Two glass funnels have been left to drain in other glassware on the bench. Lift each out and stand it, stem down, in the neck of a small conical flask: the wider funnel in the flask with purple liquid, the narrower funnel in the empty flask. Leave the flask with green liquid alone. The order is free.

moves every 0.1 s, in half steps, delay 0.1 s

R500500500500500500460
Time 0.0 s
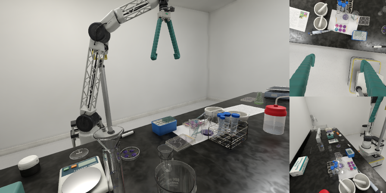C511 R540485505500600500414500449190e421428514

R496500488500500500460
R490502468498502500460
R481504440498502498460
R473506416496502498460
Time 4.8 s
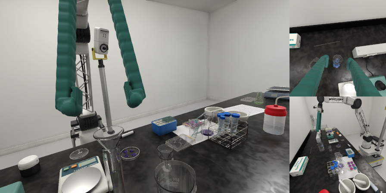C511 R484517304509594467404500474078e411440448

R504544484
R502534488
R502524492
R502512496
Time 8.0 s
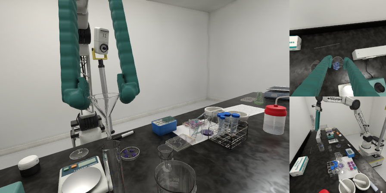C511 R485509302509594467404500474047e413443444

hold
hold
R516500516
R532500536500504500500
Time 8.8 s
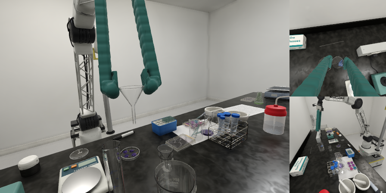C511 R499509318507594466402500479047e417439455

R573502587502508500500
R575504585504508498500
R573502587504506498500
R573502585504506498500
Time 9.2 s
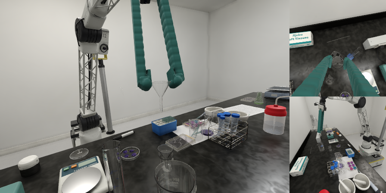C511 R515510336505594466401499485047e423438463

R573502587502508498500
R573504585502508498500
R573502587504506498500
R575502585504506498500
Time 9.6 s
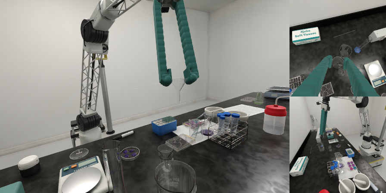C511 R531511355503594466400500491047e429438470

R573504585504508498500
R573504585502508498500
R573504585502508498500
R575502585504506498500
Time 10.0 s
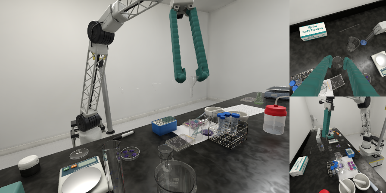C511 R546511374501594466400500497047e438440476

R573504585504506498500
R573504585502508498500
R573504587502508498500
R575506585504508498500
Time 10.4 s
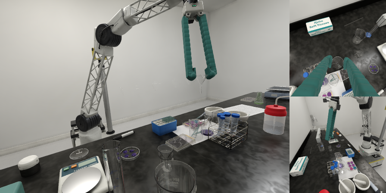C511 R562512392500594466400501503047e449444481

R573512585504508498500
R573524583502508498500
R569536579502508498500
R565548575502508498500
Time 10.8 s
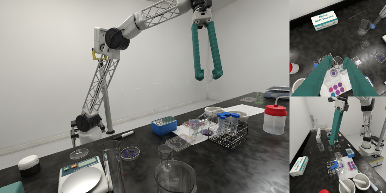C511 R578517410498594467400501509047e462450486

R559560569502508498500
R555572565502506498500
R549578557504506498500
R543578551504508498500
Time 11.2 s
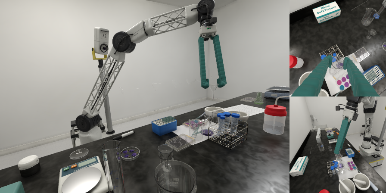C511 R590531424497594467401502514047e470454491

R532564538
R522542528502504498500
R510522512
hold
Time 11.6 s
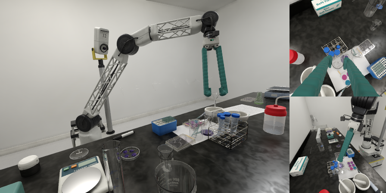C511 R595542430496595468402502518047e475457493

R500498500
hold
R500502500
R498514500
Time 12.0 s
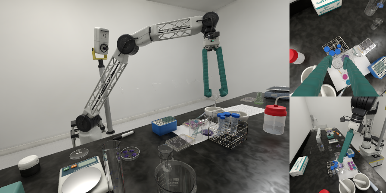C511 R595542430496595469402502518047e475457493

R500528502
R500540502
R500548500
R500550500
